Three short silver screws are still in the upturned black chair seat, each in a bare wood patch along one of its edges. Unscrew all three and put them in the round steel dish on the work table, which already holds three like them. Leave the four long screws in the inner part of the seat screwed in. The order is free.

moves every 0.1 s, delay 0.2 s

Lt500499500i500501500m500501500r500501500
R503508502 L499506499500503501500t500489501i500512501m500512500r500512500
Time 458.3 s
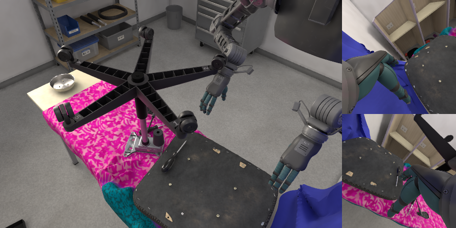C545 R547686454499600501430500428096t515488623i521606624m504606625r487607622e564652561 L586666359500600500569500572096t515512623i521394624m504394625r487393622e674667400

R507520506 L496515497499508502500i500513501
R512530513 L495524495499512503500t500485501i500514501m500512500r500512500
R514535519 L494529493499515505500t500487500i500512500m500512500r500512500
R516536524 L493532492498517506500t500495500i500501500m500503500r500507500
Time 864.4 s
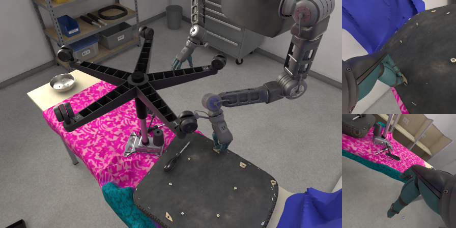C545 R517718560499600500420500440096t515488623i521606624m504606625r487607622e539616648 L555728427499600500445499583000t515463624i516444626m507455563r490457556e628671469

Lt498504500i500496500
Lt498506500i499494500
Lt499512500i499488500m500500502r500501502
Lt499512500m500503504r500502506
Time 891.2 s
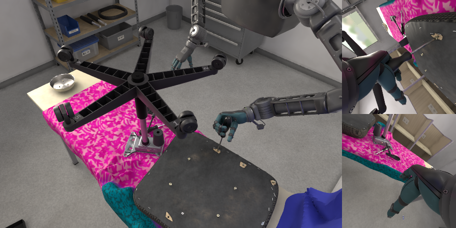C545 R517718560499600500420500440096t515488623i521606624m504606625r487607622e539616648 L547694420439518423575482436027t504510622i520469599m506467583r491471585e649618401

Li500500497r500499497
Li500500497r500499497
Li500500497r500499497
Li500500497r500499497
Li500500497
Li500500497
Li500500497
Li500500497
Li500500497
Li500500497
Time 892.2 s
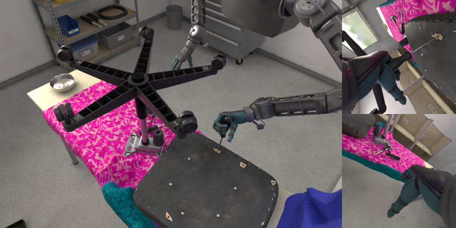C545 R517718560499600500420500440096t515488623i521606624m504606625r487607622e539616648 L547694420439518423575482436027t504510622i520469589m506467582r491469578e649618401

hold
Li500500498
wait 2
L494501498499508499500
L489502496499515498500
L487502495499521497500
L487502498499524497500
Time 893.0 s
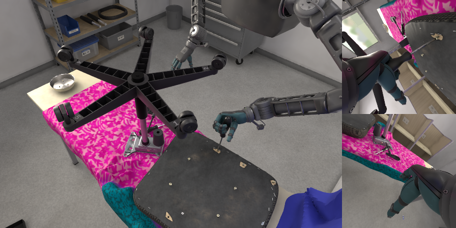C545 R517718561499600500420500440096t515488623i521606624m504606625r487607622e539616648 L545694420436518426572482433027t504510622i520469585m506467582r491469578e649618400

L490502503500525498500e495487494
L492501507500525499500e489487492
L494500509500526500500e485487491
L496500510500526500500
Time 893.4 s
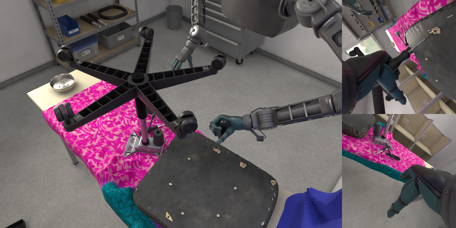C545 R517718560499600500420500440096t515488623i521606624m504606625r487607622e539616648 L540695420415520451545479413027t504510622i520469585m506467582r491469578e649613399

L497500512500526499500
L497499512500526499500
L498499509500521500500
L499500506500515499500
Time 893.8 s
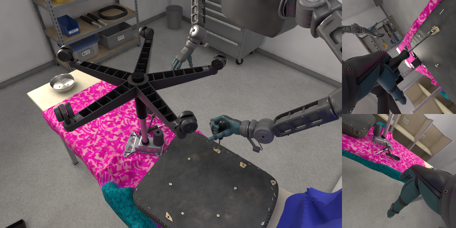C545 R517718560499600500420499440096t515488623i521606624m504606625r487607622e539616648 L537695426403520486510478403027t504510622i520469585m506467582r491469578e641608395

L501501505500508499500
L500500502500503500500
hold
hold
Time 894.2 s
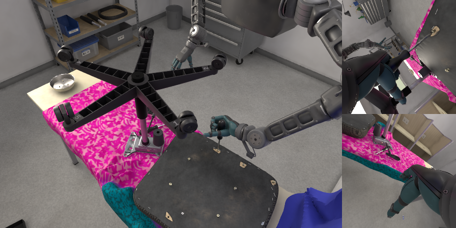C545 R517718560499600500420499440096t515488623i521606624m504606625r487607622e539616648 L537695430403521508487478403027t504510622i520469585m506467582r491469578e633605393

Li500500496m500501494r500501494
Li499500496m500502492r500502492
Li499500496r500502492
Li500499497m500500495r500500494
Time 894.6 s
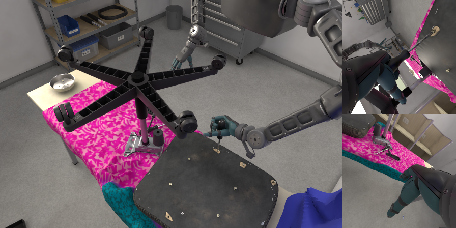C545 R517718560499600500420500440096t515488623i521606624m504606625r487607622e539616648 L537695430403520509486478403027t504510622i520469584m506467581r491469576e633605393

Lt499500500i500499497m500499496r500500494
Lt497500500i500499497r500500493
Lt496500499i500499497m500498497r500500493
Lt496500499i500499497m500498497r500500493
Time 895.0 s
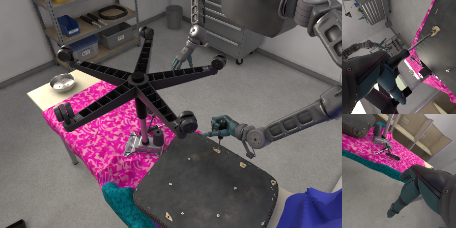C545 R517718560499600500420500440096t515488623i521606624m504606625r487607622e539616648 L537695430403521509486478403027t504510622i519468579m506468573r491471568e633605393

Lt497500499i500499497m499498497
Lt496500499i500499497m499498497
Lt498498500i500499497m499498497r500499495
Lt500496501i500499497m500499496
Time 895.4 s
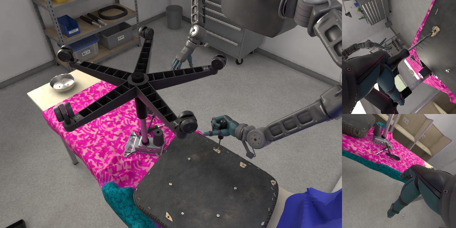C545 R517718560499600500420500440096t515488623i521606624m504606625r487607622e539616648 L537696430403521509486478403028t499510621i519467575m505466571r491472566e633605393

L500500500500499500500
L500501497500492500500
L500502493500485500500
L501502492500482500500t492502497
L503501492500482501500t490500497
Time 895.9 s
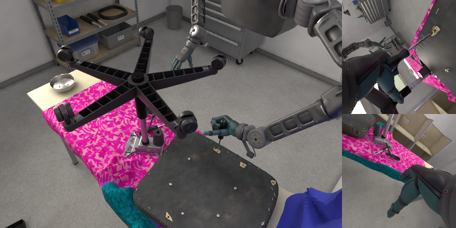C545 R517718560499600500420499440096t515488623i521606624m504606625r487607622e539616648 L537696429402521504491478403026t499507622i519466572m505466571r491472566e634605393

L504501492500481501500t492496498
L505502491500480501500t496495500
L504502491500480500500t498496500
L504502493500482500500t499490502
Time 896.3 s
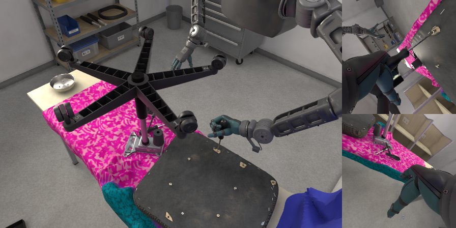C545 R517718560499600500420500440096t515488623i521606624m504606625r487607622e539616648 L537695425404520479517478404026t490507619i519466572m505465571r491471567e643609396

L504501496500488501500
hold
hold
hold
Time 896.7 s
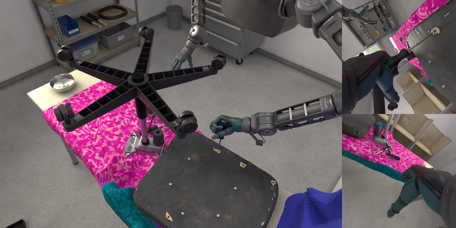C545 R517718560499600500420500440096t515488623i521606624m504606625r487607622e539616648 L539696421411521459537478410021t489501620i519466572m505465571r491470567e648612398

L501502499500497500500
L502502497500491500500
L505501495500484501500
L506501495500481501500
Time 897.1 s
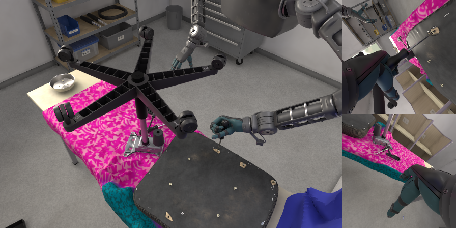C545 R517718560499600500420499440096t515488623i521606624m504606625r487607622e539616648 L539696421412520456539478411017t489497621i519466572m505465571r491470567e648612398

L506502495499480500500t494512495
L506501494499479500500t491515493
L507502493500479500500t490515492i500499499
L508501494500480501500t492507493
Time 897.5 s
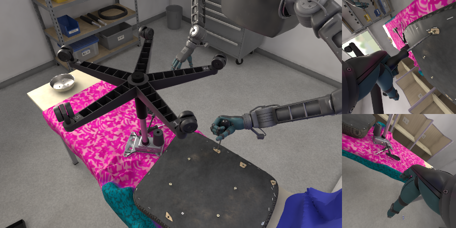C545 R517718560499600500420500440096t515488623i521606624m504606625r487607622e539616648 L541695418425520437559478422018t488498620i519466572m505465571r491471567e649615400

L507500496499482501500t494500496i500499499
L504501499499488500500t497493500
hold
hold
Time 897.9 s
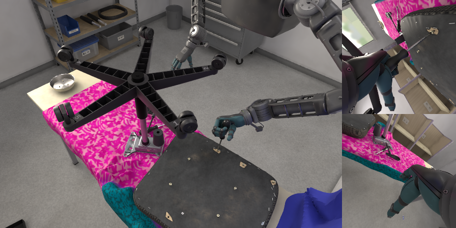C545 R517718560499600500420499440096t515488623i521606624m504606625r487607622e539616648 L545696414445520419578479441033t477513612i519465572m505465571r491471566e648619401

hold
L501501500500498501500
L503501499500492501500
L506501498500486501500
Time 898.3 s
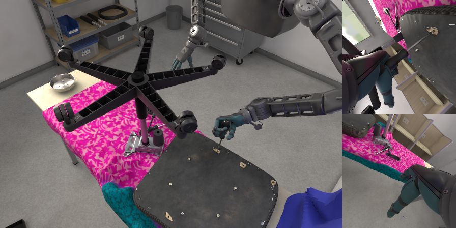C545 R517718560499600500420499440096t515488623i521606624m504606625r487607622e539616648 L546696414448521417580478444027t477507613i519465572m505465571r491471566e647620401

L505501500499483500500
L506501500499482500500
L507501498500482501500
L508501499500482501500
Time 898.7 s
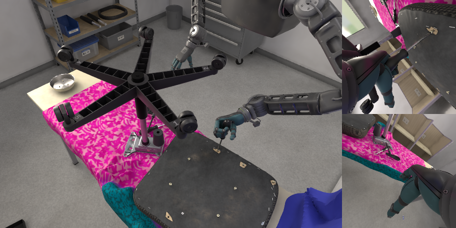C545 R517718560499600500420500440096t515488623i521606624m504606625r487607622e539616648 L548696413462521410588478458027t477507613i519465572m505465570r491470566e645624402

L508500501499482501500r501501495
L507500501499483501500
L504501500500489501500
L500501500500495500500
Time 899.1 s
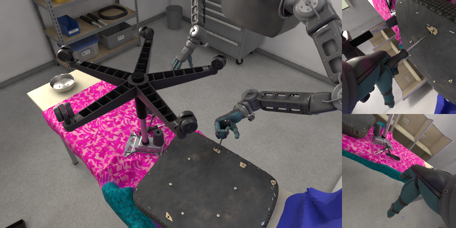C545 R517718560499600500420499440096t515488623i521606624m504606625r487607622e539616648 L552696412484520403596478480027t477507613i519464572m505464571r491470567e641631404

hold
hold
L500500500500498501500
L503500501499491501500
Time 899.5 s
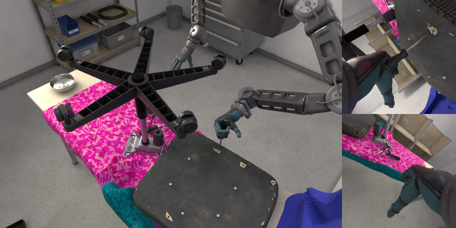C545 R517718560499600500420499440096t515488623i521606624m504606625r487607622e539616648 L554696412493521402597478489027t477507613i519464572m505464571r491470567e640633405

L506500501499484501500
L506501502500481501500
L508501502500480501500
L507500503499480500500
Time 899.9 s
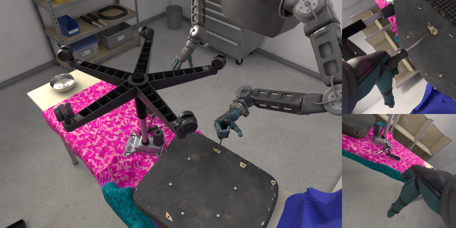C545 R517718560499600500420500440096t515488623i521606624m504606625r487607622e539616648 L555696412504520402598478499027t477507613i519464572m505464571r491470567e638636407

L506500504499481500500
L504500502500487500500
hold
L500500499
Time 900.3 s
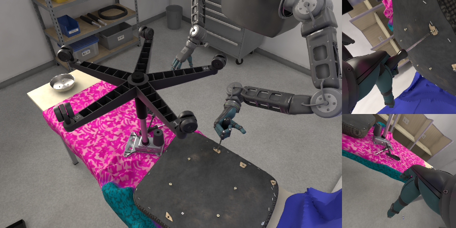C545 R517718560499600500420500440096t515488623i521606624m504606625r487607622e539616648 L560696413530520407594479526027t477507613i519464572m505465570r491471566e632644412

hold
Li500501503m500500505r500500506
Li500501504m500499507r500499507
Li501500504m501499507r500499508
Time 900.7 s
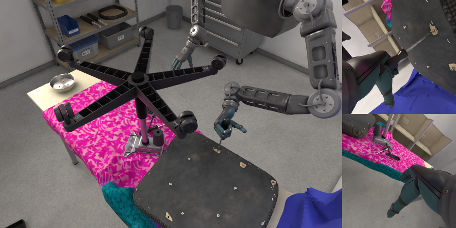C545 R517718560499600500420499440096t515488623i521606624m504606625r487607622e539616648 L560696413534521408593478530027t477506613i519464572m505465570r491471566e631645412

Li500501504m500499507r500499507
Lm500501503r500501503
Li499502502m500503502r500503501
Li500502502m500503501r500503501
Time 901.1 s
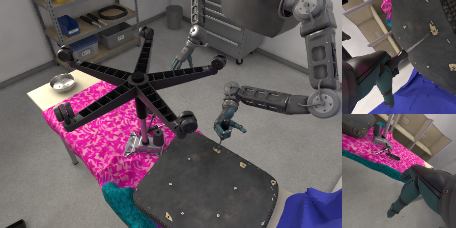C545 R517718560499600500420500440096t515488623i521606624m504606625r487607622e539616648 L560696413534521408593478530026t477506613i520465576m505464578r491470575e631645412

Li500502502m500502502r500501501
Li500501503r500499501
Li500501503r500498500
Li500501503
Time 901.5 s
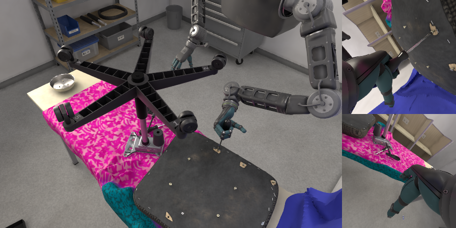C545 R517718560499600500420500440096t515488623i521606624m504606625r487607622e539616648 L560696413535521408593478530023t477506613i519467579m505467581r491473577e631645412

Li500501503r500499500
Li500500503r500499500
L499500500500503500500
L492499499500519500500r500499500
L485498498499536500500m501500500
L482498498499544500500e529457476
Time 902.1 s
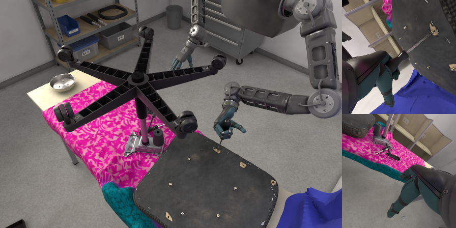C545 R517718560499600500420499440096t515488623i521606624m504606625r487607622e539616648 L559696413530521407594479526023t477506613i519469585m505467582r491470577e632645412

L481499500500546500500e529453478
L481500503501546500500e527455483
L483500507501545499500
L486499509500542499500
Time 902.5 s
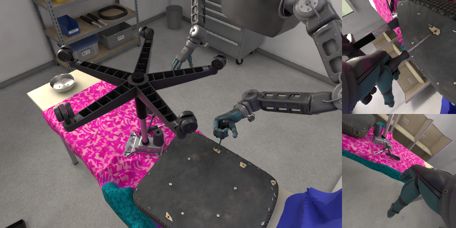C545 R517718560499600500420499440096t515488623i521606624m504606625r487607622e539616648 L549695413469520407591479465023t477506613i519469585m506467582r491470577e642629404

L488499509500538500500e509475494
L490501509500534499500e500478492
L492501509500530499500e491482491
L494500509500528499500e485483490
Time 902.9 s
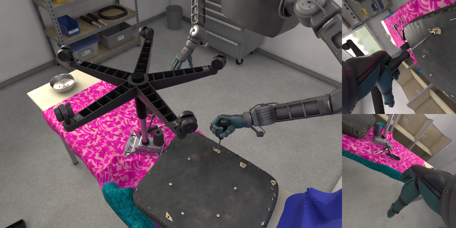C545 R517718560499600500420500440096t515488623i521606624m504606625r487607622e539616648 L542695418426519435562479424023t477506613i519469586m506467582r491470577e650616400

L494500510500528499500
L495500511500529500500
L496500514500532500500
L497500513500530499500
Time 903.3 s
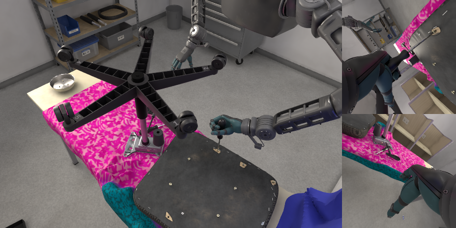C545 R517718560499600500420500440096t515488623i521606624m504606625r487607622e539616648 L538695425405520476519478404023t477506613i519469586m506467582r491470577e644609396

L499500507500518499500
L500500503
hold
hold
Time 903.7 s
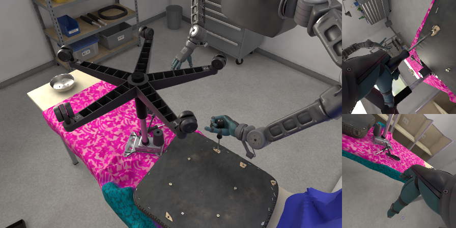C545 R517718560499600500420499440096t515488623i521606624m504606625r487607622e539616648 L537695430402520508487478403023t476506613i519469586m506467582r491470577e632604393

hold
hold
Li500500496m499501494r500501493
Li500501495m499502492r500502492
Lr500502492
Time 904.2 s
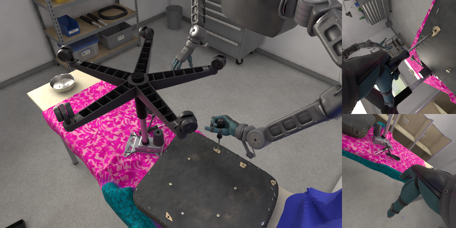C545 R517718560499600500420500440096t515488623i521606624m504606625r487607622e539616648 L537695430403520509486478403023t477506613i519469585m506467582r491470577e632604392

Li500500496m500500495r500501492
Li500499497m500498497r500501492
Li500499497m500498497r500501492
Li500499497m500498497r500500494
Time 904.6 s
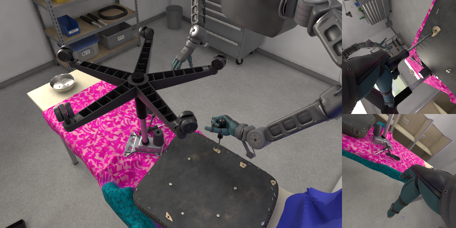C545 R517718560499600500420500440096t515488623i521606624m504606625r487607622e539616648 L537695430403520509486479403022t477506613i519469579m505468573r491472569e632604392

Li500499497m501498497
Li500499497
Li500498497
hold
Li500498498
L500500499499498500500
L500500493500486501500
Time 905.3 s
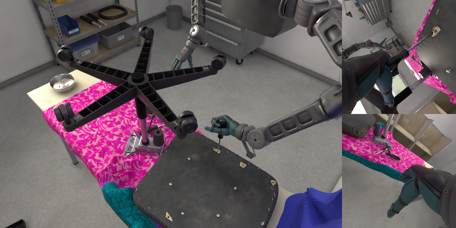C545 R517718560499600500420500440096t515488623i521606624m504606625r487607622e539616648 L537695430403521509486479403024t477506613i519466573m506467572r491473567e632604392

L500500488500473501500
L504501487500469500500
L505501488500471500500
L506501489500472500500
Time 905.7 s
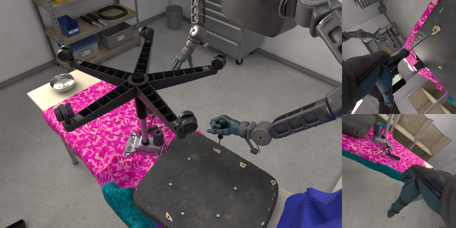C545 R517718560499600500420500440096t515488623i521606624m504606625r487607622e539616648 L537695426403520484511478403025t477506613i519465573m506466572r491472567e639607394

L507501490500472500500
L508501490500471501500e513517510
L510501489499468501500e507520509
L512502490499465500500
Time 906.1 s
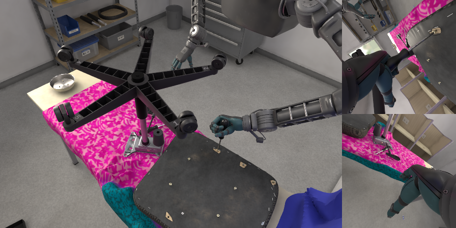C545 R517718560499600500420500440096t515488623i521606624m504606625r487607622e539616648 L540695420417520447549479415025t477506613i519465573m506466572r491472567e649612399

L513502491499464500500
L514502493499464500500
L515502496499464500500
L515501498499464501500
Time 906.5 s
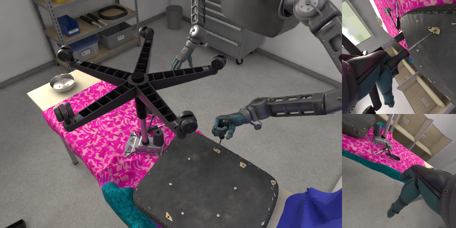C545 R517718560499600500420499440096t515488623i521606624m504606625r487607622e539616648 L546695414452520414583479449026t477506613i519465573m506465571r491472566e649621402

L515501500499464501500
L515501502499464501500e472536517
L514500504499464501500
L512499505499466501500
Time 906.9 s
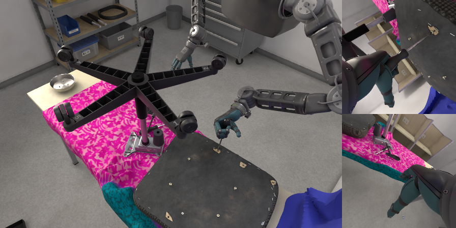C545 R517718560499600500420500440096t515488623i521606624m504606625r487607622e539616648 L555696412500521402597478496026t477506613i519465573m506465572r491472567e641635407

L508500504499477501500
hold
hold
hold
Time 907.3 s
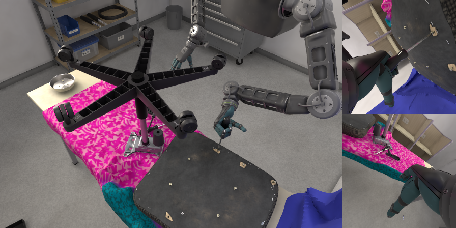C545 R517718561499600500420499440096t515488623i521606624m504606625r487607622e539616648 L561696414537521409592478533026t477506613i519465573m506465571r491472566e632646414

Li500501503m500500505r500500506
Li500501504m500499507r500499508
Li500500504m500498507r500499508
Li500501503m500499506r500499507
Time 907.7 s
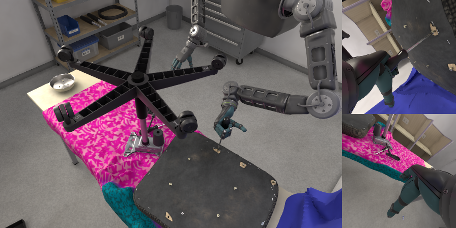C545 R517718560499600500420499440096t515488623i521606624m504606625r487607622e539616648 L561696414537520409592479533025t477506613i519466574m506466574r491472569e632647414

Li500501503m500502503r500501504
Li500502502r500500503
Li500502503m500502502r500499501
hold
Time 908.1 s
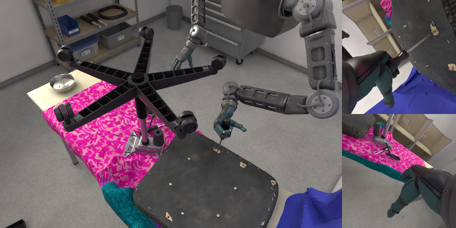C545 R517718560499600500420500440096t515488623i521606624m504606625r487607622e539616648 L561696414538520410592479533025t477506613i519467579m506465581r491472578e631647414

Li500501503
Li500501503
Li500501503r500499500
Li500500503
L499500500500503500500
L493499498501517499500i500500501
L487498496501532499500
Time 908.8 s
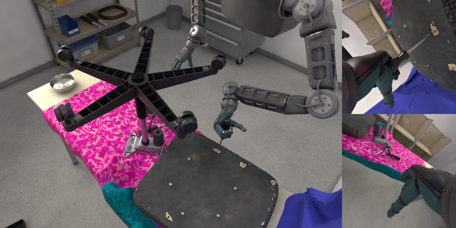C545 R517718560499600500420500440096t515488623i521606624m504606625r487607622e539616648 L561696414538520410592479534023t477506613i519469585m506467582r491470578e631647414

L484499496500540500500
L483500499500542500500e527457478
L482500503501542500500e525456481
L482499504501543500500e523459486
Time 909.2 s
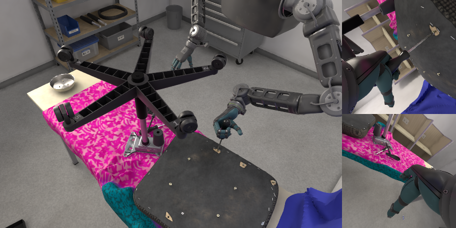C545 R517718560499600500420499440096t515488623i521606624m504606625r487607622e539616648 L554695412500520402598479496023t477506613i519469586m506467582r491470578e640637408

L484500507501543500500e520464490
L486500509500542499500e515470493
L489500510500536499500e507477494
L492501509500531499500e498482493
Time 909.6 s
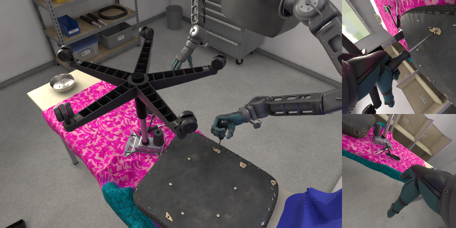C545 R517718560499600500420500440096t515488623i521606624m504606625r487607622e539616648 L544695415443520420577479440023t477506613i519469586m506467582r491470578e649620402

L493500509500528500500e490484491
L494500509500527500500e482484489
L495500510500527499500e476484488
L495499511500529499500
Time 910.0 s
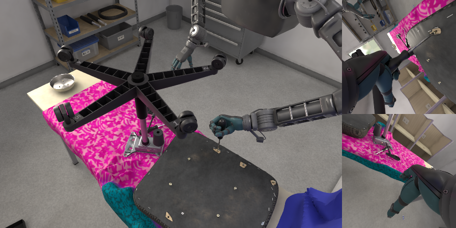C545 R517718560499600500420500440096t515488623i521606624m504606625r487607622e539616648 L539695421413520455541479411023t477506613i519469586m506467582r491470578e649612399

L496499514500533500500
L498499516500537500500
L499500512500526499500
L499500505501511499500
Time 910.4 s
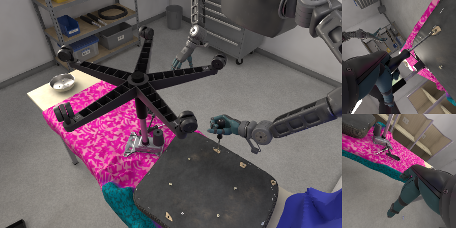C545 R517718560499600500420499440096t515488623i521606624m504606625r487607622e539616648 L537695428402520496500478402023t476506613i519469586m506467582r491470578e637606394

hold
hold
hold
hold
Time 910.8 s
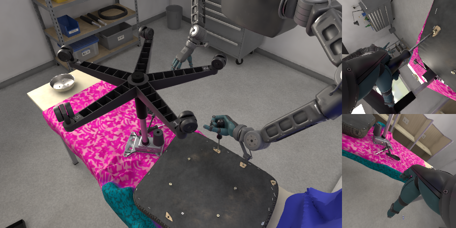C545 R517718560499600500420500440096t515488623i521606624m504606625r487607622e539616648 L537695432404521519476479405023t476506613i519469586m506467582r491470578e628603392

Li500500496m500500495r500500495
Lm500502492r500502492
Li500500496r500502492
Li500500496m500500494r500501493
